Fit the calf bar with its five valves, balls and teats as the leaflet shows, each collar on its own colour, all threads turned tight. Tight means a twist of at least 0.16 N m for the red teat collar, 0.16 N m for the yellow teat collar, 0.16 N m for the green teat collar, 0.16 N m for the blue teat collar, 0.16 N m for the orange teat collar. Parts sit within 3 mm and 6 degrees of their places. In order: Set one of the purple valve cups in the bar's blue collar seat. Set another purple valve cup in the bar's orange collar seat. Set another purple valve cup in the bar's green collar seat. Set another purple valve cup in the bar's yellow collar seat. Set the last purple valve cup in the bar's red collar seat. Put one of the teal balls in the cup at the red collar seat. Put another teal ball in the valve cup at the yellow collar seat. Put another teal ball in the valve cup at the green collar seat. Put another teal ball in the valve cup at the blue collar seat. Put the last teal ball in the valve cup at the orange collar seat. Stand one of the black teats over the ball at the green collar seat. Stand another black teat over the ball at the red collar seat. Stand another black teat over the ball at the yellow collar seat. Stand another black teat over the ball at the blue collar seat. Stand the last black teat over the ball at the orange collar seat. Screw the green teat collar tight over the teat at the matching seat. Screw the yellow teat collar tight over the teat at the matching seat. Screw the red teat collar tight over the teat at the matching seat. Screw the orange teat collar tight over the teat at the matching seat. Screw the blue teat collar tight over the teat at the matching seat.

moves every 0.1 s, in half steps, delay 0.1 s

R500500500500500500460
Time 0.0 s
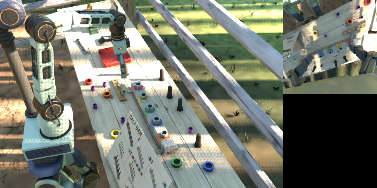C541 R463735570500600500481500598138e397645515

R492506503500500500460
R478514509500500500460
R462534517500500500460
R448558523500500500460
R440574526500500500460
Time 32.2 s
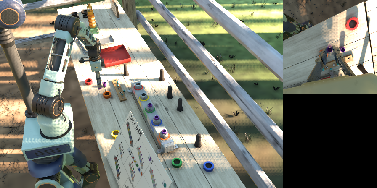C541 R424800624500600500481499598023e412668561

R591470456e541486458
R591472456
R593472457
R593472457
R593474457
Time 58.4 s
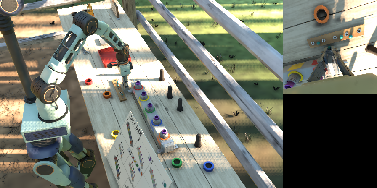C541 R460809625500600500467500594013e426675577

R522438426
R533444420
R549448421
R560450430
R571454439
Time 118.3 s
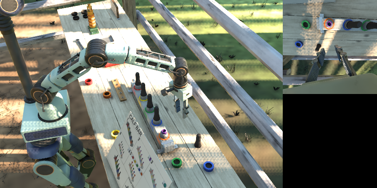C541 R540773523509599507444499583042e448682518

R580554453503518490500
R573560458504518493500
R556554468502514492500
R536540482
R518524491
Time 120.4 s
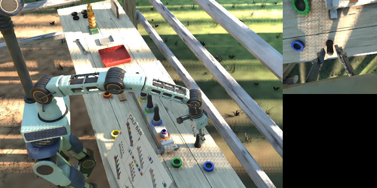C541 R557804513516598507456500590042e461711514

hold
R500498500500500500482
hold
hold
hold
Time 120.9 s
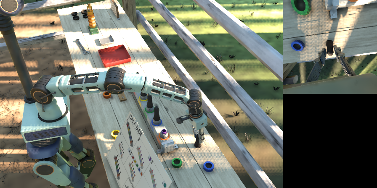C541 R557804513516598507456500590026e461711514

hold
hold
R496482500
R488462501
R469438504
R450426506
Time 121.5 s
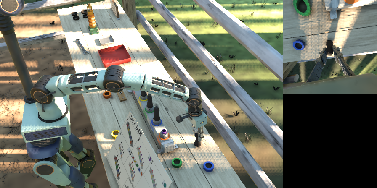C541 R556800513516598507456501590024e460707514

R436422508
R427426508
R421434510
R417442510501500503500
R411454509
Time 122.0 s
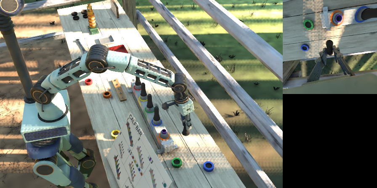C541 R536779515517598507456501590024e441674514

R408466510e429432498
R419484510
R433500509
R459512506
R481514502
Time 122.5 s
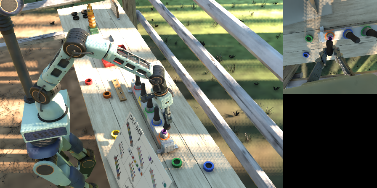C541 R516773518516598507456501590024e428661514

R496512500
hold
R500502500
hold
hold
hold
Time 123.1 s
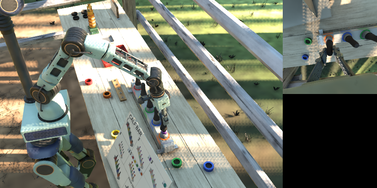C541 R513775518515599507456500590024e427661514

R503510499
R503518499
R502520501
R502516501
R500516500
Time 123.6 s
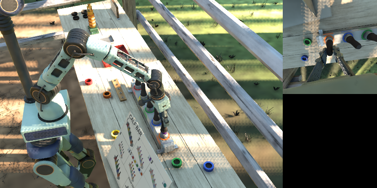C541 R514779518515599507456500590024e429663514

R500516500
R500514500
R500510500
hold
hold
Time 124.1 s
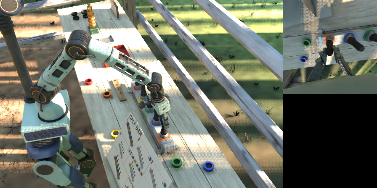C541 R514782518515599507456500590024e430664514

hold
R500500500500500500511
hold
hold
hold
R500490500
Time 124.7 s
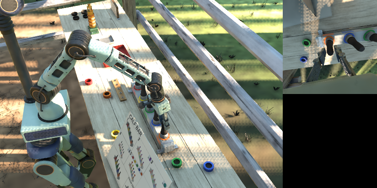C541 R514782518515599507456500590035e430664514

R500470500
R501448494500496500531
R504434484499490502500
R509442464499480502500
R513466444498470504500
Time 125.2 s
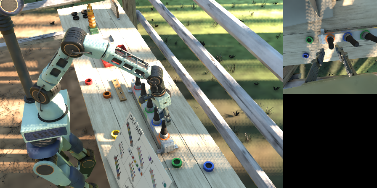C541 R514770516515599508451500587052e427661514

R513492430497466505500
R514510433496464507500
R513526444496462504500
R516538454496462504500
R519544462494464504500
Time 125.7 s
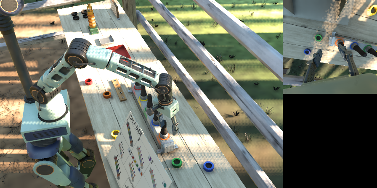C541 R518771499507599509425500566066e431668504

R520550470495464502500
R520552474495464502500
R522554475495464502500
R524556479495464502500
R522560478493464501500
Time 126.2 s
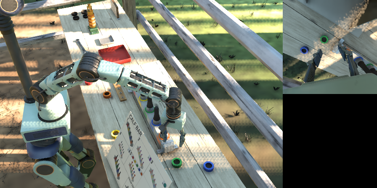C541 R524787491501600505406499533066e443683498

R521564477494464499500
R516568477494466499500
R511560479494474499500
R504544488496486498500
R501526494498494499500
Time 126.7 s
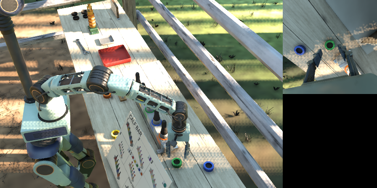C541 R528802485500600500400500508066e449694496

R499514497
R500506500
hold
hold
hold
R500516500
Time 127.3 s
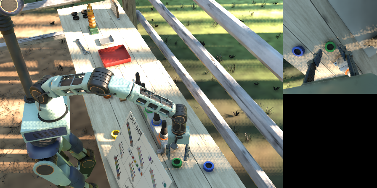C541 R528805485500600500400500506066e450696495

R497530501
R497538501
R500532500
R500524500
R500514500
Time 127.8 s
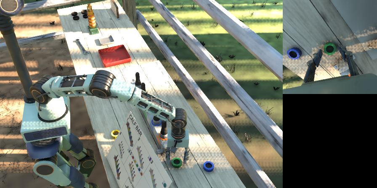C541 R527813485500600500400500506066e451700495

R500506500
R500502500
hold
R500500500500500500477
R500500500
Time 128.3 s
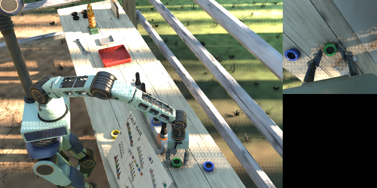C541 R527814485500600500400500506066e452701495

hold
hold
hold
hold
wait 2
R500478500500494500500
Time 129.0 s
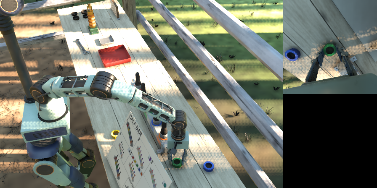C541 R527814485500600500400500506047e452701495

R499454502500486500500
R496424507500474500500
R495404513502460501500
R493396523502452501500
R487398534500446500500
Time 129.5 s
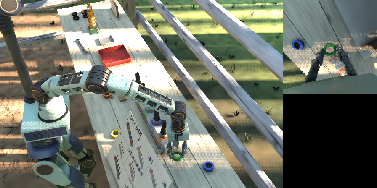C541 R527799486500600500401500487047e447692495

R484402546500442500500
R479410554501442503500
R476420566501440503500
R473428576502438501500e469458513
R469438583500436500500e469462513
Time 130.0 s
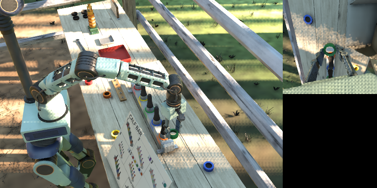C541 R521771502500600500426500433047e436674499

R467448588500436500500
R466460595502436501500
R464470598501436503500
R464482598501438503500
R462490602502440501500
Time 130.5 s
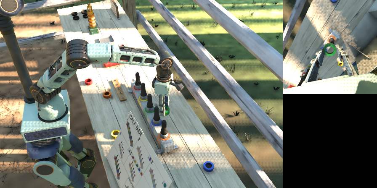C541 R512759527500600499478499402047e430666505

R462498602502442501500
R462506602502442501500
R465516601502446501500
R465522596500452500500
R468528585500460500500
